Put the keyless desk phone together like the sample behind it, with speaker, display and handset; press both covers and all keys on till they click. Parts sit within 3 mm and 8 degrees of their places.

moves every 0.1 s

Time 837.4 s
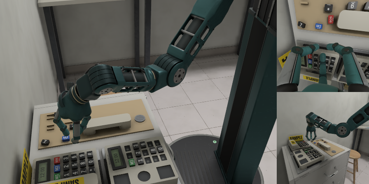C536 R444652409481598502596519482025t500479652i518510652m482510652e523616444

R448500521502495509500
R448501520501496510500
R453507519501497509500
R461513516501497507500
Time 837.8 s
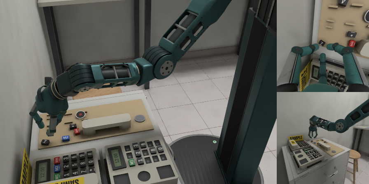C536 R423654418469595504594531488025t500479652i518510652m482510652e514611448

R476516509501498505500
R491516503
R498510500
R500503500
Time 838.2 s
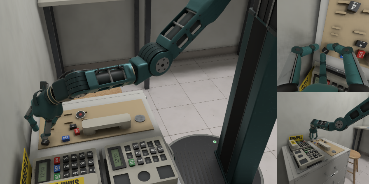C536 R418659420466594504593534490025t500479652i518510652m482510652e511608449

hold
hold
R500506495
R500512491
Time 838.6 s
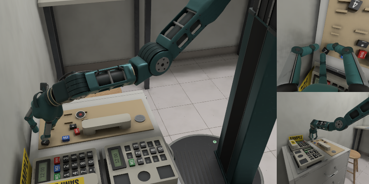C536 R418661418466594504593534490025t500479652i518510652m482510652e511608448

R500513490
R500511492
R500509496
R500507499
